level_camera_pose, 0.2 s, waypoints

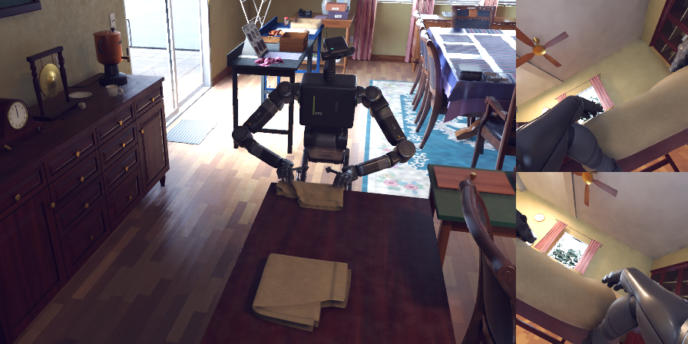R 148 1037 1970, 2 46 -89, -9 -88 -46, 96, tips 15 -11 124, 21 104 125, 4 104 125, -13 104 122, -28 103 103. L 350 1037 1926, -39 46 -80, 9 88 46, 96, tips 15 11 124, 21 -103 125, 4 -104 126, -13 -104 121, -28 -102 103. Base. Camera 1026, 0 44 90, 100 0 0
R537759743502546411491412454096t500500500i500500500m500500500r500500500l500500500 L587759732461546420509588546096t500500500i500500500m500500500r500500500l500500500 B500500500

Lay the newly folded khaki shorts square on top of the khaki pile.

R537758741502546411491412454096t500503501i500497501m500498500r500497500l500499501 L587757731t500497501i500501500m500502500r500503500l500501501
